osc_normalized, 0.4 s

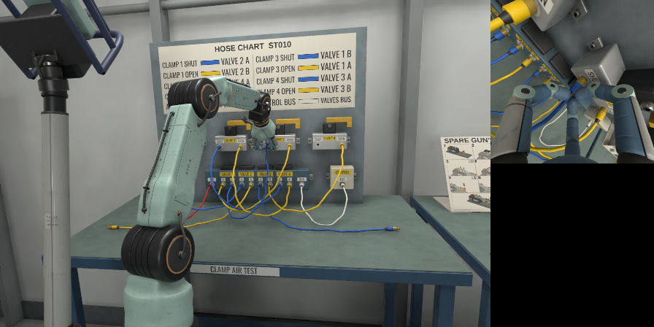R 644 -180 257, 67 -6 -74, 28 -90 33, 7, tips 0 -12 131, 12 7 129, -8 5 132. Base. Camera -699 -310 463, 97 16 -19, 15 -99 -4

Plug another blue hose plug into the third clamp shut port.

[0.010, 0.009, 0.012, 0.000, 0.000, 0.000, 1.00, 0.000, 0.006, -0.001, -0.007, -0.001, -0.001, 0.013, -0.007, -0.008, 0.002, 0.000, 0.000]
